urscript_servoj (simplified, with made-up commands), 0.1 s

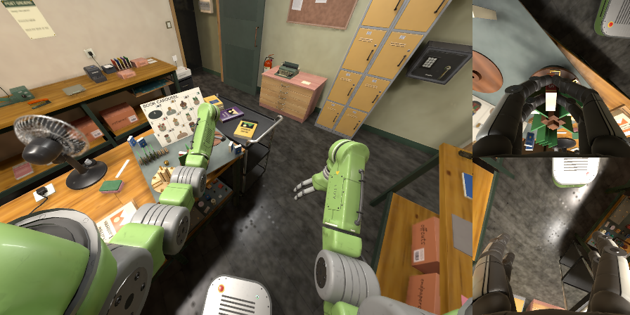R joints 7 -25 96 45 112 157 14, 469 -247 210, 0 0 -100, 0 100 0, 126, tips 18 -74 147, 18 74 147, -18 74 147, -18 -74 147. L joints 3 45 14 49 118 136 126, 669 276 173, 1 18 -98, -100 -6 -2, 0, tips 19 7 146, 18 -6 146, -18 -15 146, -18 15 146. Torso joints 847. Base. Head 10 48. Camera 113 15 792, 66 12 -75, 17 -98 0
right: servoj([0.1287, -0.4365, 1.6727, 0.7938, 1.9516, 2.7475, 0.2517])
right: rq_move(0)
right: set_thumb([0.018, -0.074, 0.147])
right: set_index([0.018, 0.074, 0.147])
right: set_middle([-0.018, 0.074, 0.147])
right: set_ring([-0.018, -0.074, 0.147])
left: servoj([0.0536, 0.7891, 0.2410, 0.8624, 2.0627, 2.3682, 2.2010])
left: rq_move(255)
left: set_thumb([0.019, 0.007, 0.146])
left: set_index([0.018, -0.006, 0.146])
left: set_middle([-0.018, -0.015, 0.146])
left: set_ring([-0.018, 0.015, 0.146])
set_torso([0.847])
set_base([0.000, 0.000, 0.0000])
set_head([0.1743, 0.8391])

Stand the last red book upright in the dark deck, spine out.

right: servoj([0.1290, -0.4384, 1.6741, 0.7946, 1.9512, 2.7476, 0.2512])
left: servoj([0.0664, 0.8019, 0.2309, 0.8348, 2.0579, 2.3725, 2.1791])
left: set_thumb([0.019, 0.005, 0.145])
left: set_index([0.018, -0.002, 0.144])
left: set_middle([-0.018, -0.011, 0.145])
left: set_ring([-0.018, 0.010, 0.144])
